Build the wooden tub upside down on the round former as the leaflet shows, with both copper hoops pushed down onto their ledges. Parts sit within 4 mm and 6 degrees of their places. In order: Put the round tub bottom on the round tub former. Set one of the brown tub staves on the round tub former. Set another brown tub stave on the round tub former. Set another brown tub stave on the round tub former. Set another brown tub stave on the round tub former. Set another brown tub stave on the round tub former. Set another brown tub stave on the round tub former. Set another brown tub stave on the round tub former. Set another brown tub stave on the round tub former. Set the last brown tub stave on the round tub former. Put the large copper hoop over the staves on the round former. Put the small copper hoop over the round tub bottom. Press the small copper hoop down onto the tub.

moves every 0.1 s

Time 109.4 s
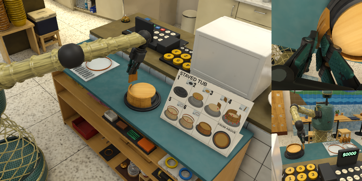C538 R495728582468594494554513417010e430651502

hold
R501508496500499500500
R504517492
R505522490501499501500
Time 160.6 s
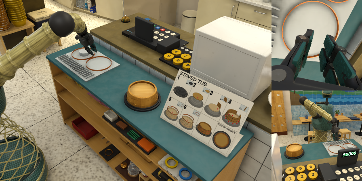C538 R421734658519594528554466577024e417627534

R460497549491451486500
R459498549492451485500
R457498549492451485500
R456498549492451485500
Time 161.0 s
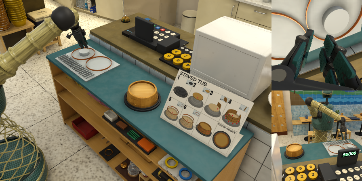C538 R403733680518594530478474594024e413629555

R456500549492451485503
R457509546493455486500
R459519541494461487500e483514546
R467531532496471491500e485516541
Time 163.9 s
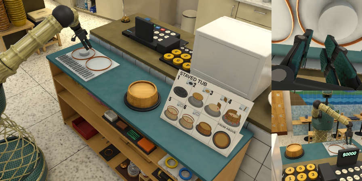C538 R411746692531594516456499590027e407636577

R537508482500521500500
R533515485499514499500
R526519489499507499500
R518517493
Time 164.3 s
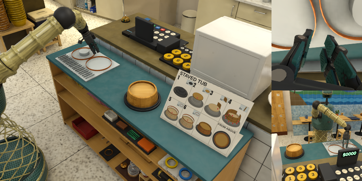C538 R425752686534594507478500598027e409639576

R509509496
hold
R499500500
hold
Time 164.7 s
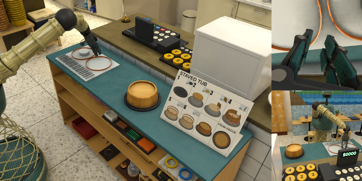C538 R428754685534594508478500598027e410640575

hold
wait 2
R499499501
hold
hold
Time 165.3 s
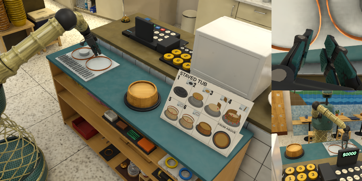C538 R427754685534594507478500598027e410640576

hold
R501505500500500500496
R502511500500500500493
R502514499
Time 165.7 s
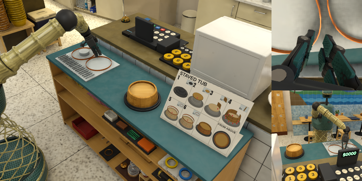C538 R428756685534594507478500598020e410641576

R502512499500500500494
R502507500
R501504501500500500486
hold
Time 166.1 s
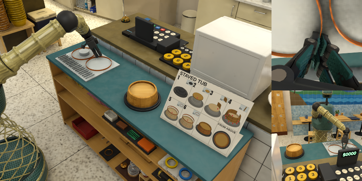C538 R429760685534594507478501598002e411643577

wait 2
R500500500
R500489500
R500474500
R499458499
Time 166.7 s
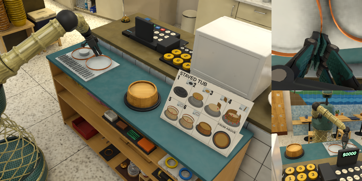C538 R429755685534594508478500598002e411641575

R500450498500500500500
R507451491
R515457481
R526472467
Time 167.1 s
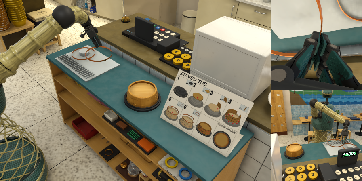C538 R432734681534594508478500597002e411632565

R535487456499501500500e512493458
R539498451e514498456
R539499451
R539499451498500499500
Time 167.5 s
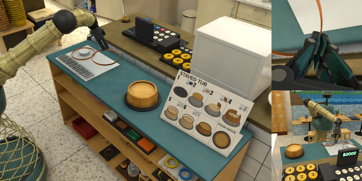C538 R448731660534594508478500598002e417631544

R539499451
R539500452
R539500451
R539499451
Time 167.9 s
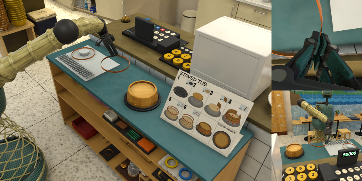C538 R466731638535594507478501598002e423634524

R539499451498501500500
R538499451
R539499451
R539499451499500499500
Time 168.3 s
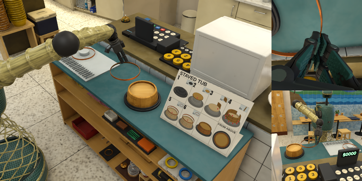C538 R481731619534594506478502598002e425640505

R538499452
R535499455
R532499458498501500500
R527501465
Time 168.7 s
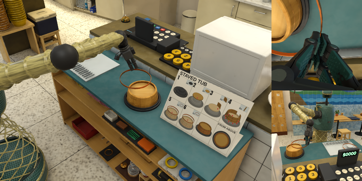C538 R500731596534594505478502598002e426647489

R523503472499500499500
R517503479
R511502485
R505501493
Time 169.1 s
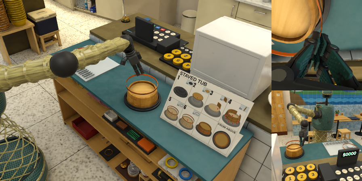C538 R508733586535594505478503598002e426651483

hold
hold
hold
hold
hold
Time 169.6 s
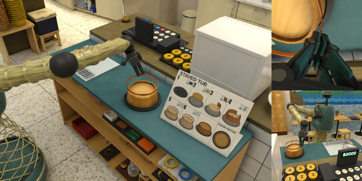C538 R509733585535594505478503598002e426651483

R500505498505500501500
R501512495510500501500
R501515495509500501500
R500513498504500501512
